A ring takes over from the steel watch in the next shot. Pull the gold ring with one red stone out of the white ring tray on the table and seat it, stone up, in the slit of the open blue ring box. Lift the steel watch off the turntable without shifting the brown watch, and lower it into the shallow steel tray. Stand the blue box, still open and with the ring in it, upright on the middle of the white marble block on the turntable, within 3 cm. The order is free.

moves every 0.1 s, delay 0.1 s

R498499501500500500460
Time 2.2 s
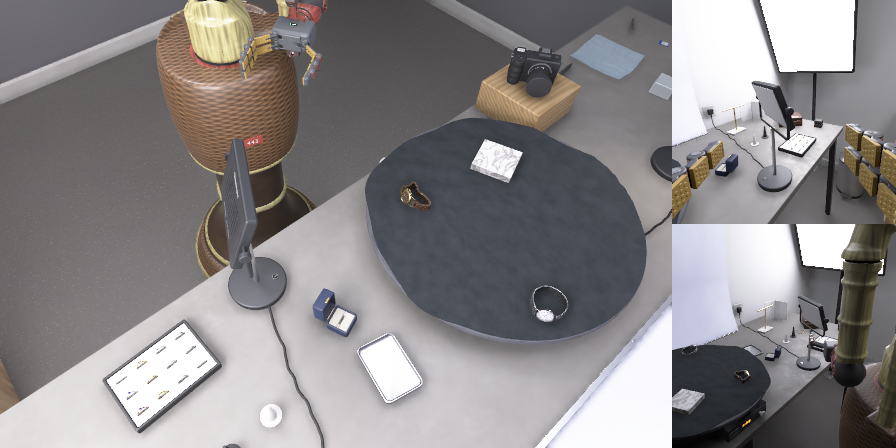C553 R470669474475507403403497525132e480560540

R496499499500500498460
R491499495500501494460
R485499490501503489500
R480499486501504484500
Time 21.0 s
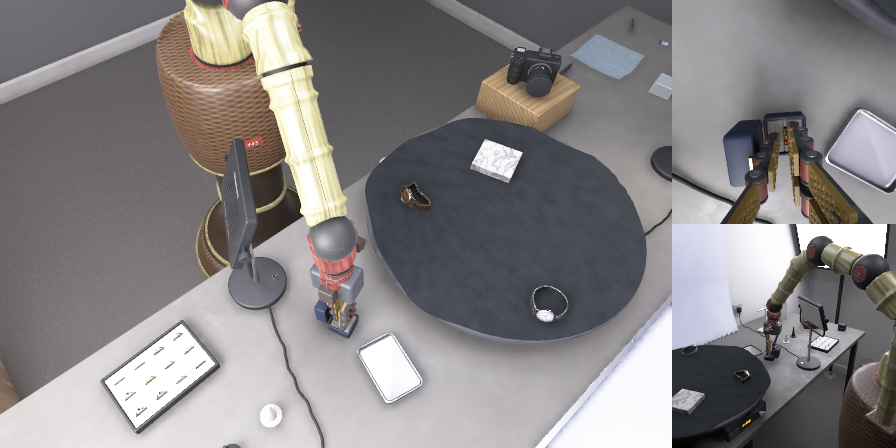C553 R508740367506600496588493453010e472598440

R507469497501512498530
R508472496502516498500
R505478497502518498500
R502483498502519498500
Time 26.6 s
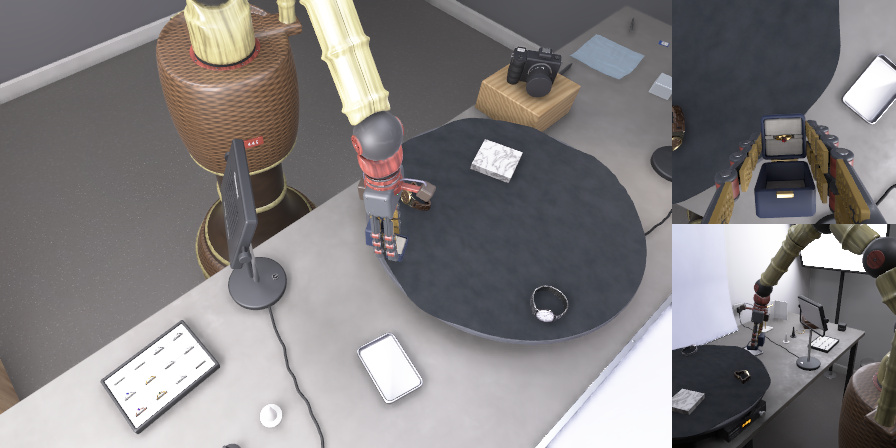C553 R535710397515599494468499405051e478570464

R539490541501494499500
R539491541501495499500
R539494541500495499500
R539496541500494500500
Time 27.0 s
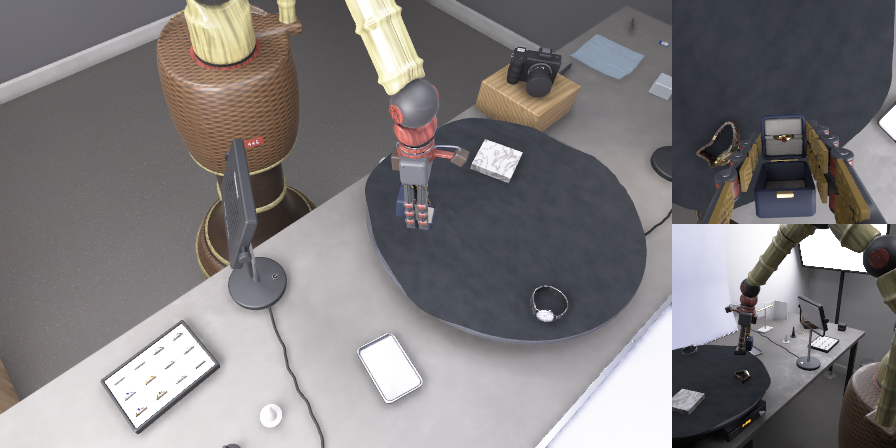C553 R553706416516599495476499403051e487566475

R540497541501494500500
R540498541501494499500
R539499541501495499500
R539499542500495499500
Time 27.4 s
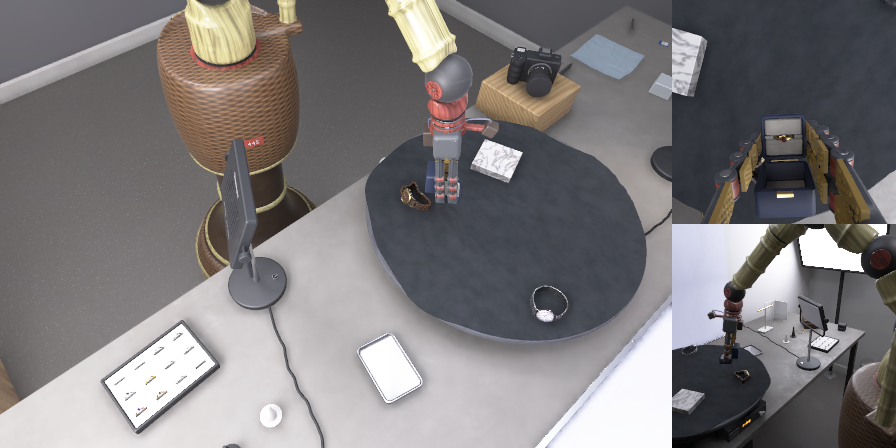C553 R567706431516599497483500401051e493567481

R539498541500494499500
R539499542500494499500
R539499541501494499500
R540499541501495499500
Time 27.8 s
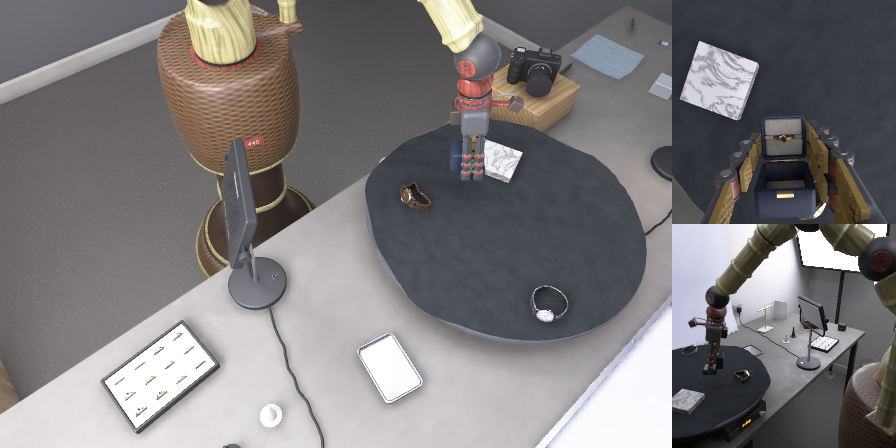C553 R583707448516599498490499400051e501568490

R540499541500494499500
R538500540500494499500
R532507534500495499500
R523516525
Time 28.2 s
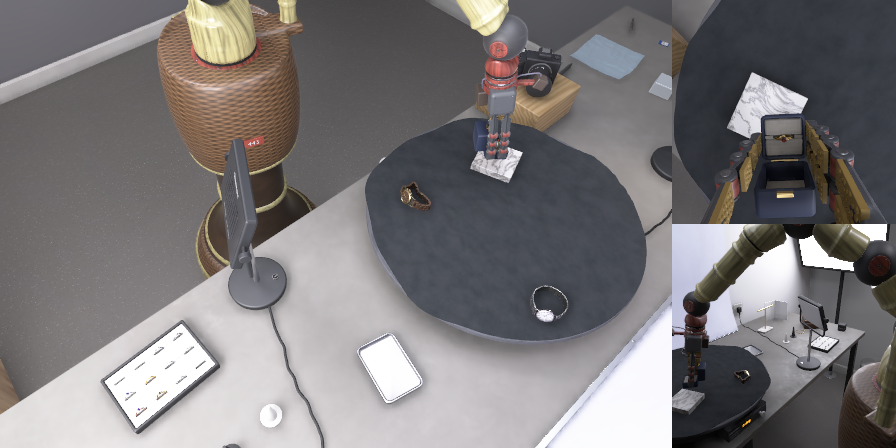C553 R599707464517599499499499400051e509572498

R512522514501498499500
R503521505
R498517500
R498511499
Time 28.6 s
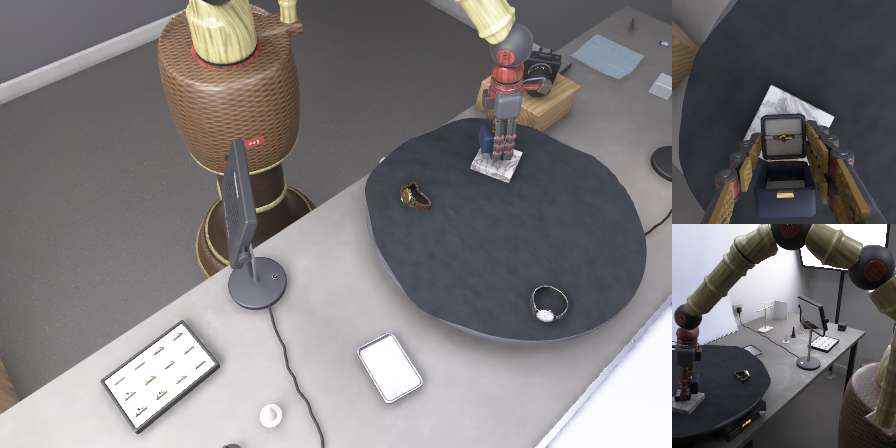C553 R603717469517599501501500400051e516580499

R499505500
hold
hold
R498499501
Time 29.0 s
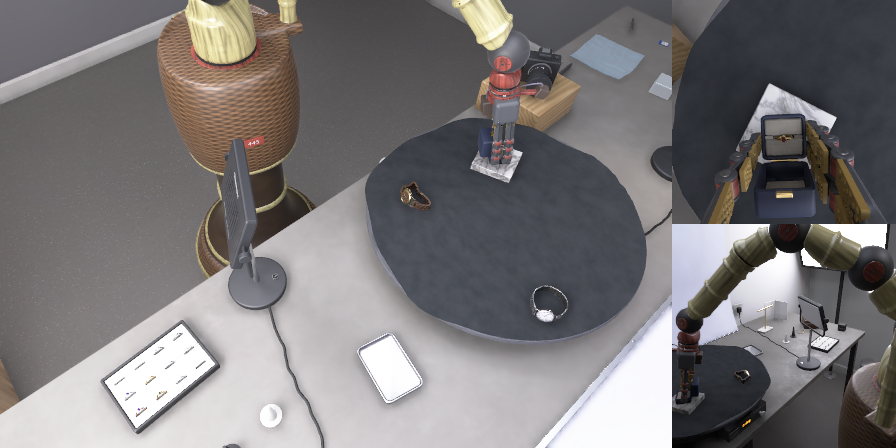C553 R604719469518598500501500400051e517581499

hold
R498499501499500500513
Re508504498
hold
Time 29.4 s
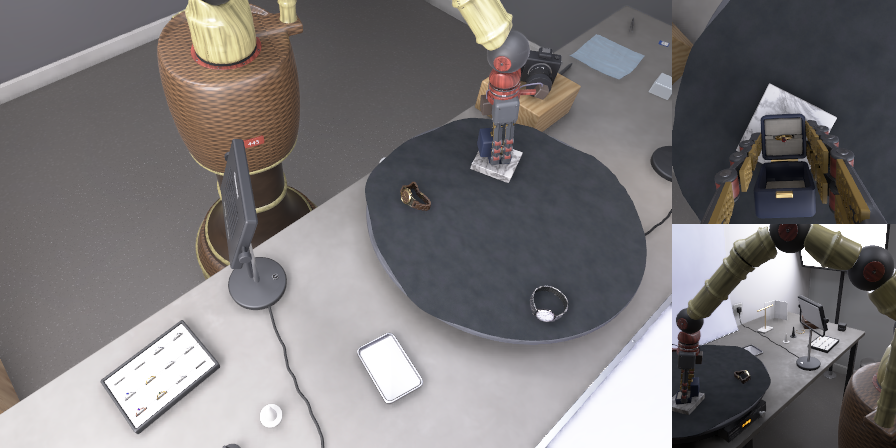C553 R603719470518598500501500400051e517581499

R498499500500500501500
hold
hold
hold
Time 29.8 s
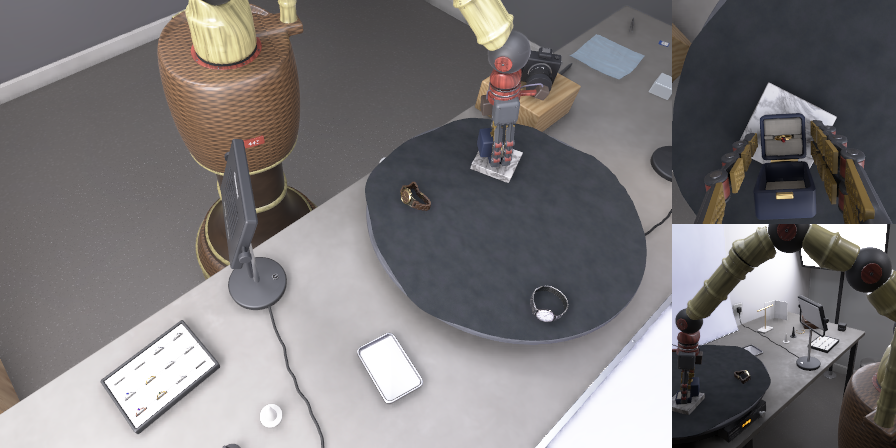C553 R603719469517599500501500400065e517581499

hold
R499492501
R499482501
R499468501
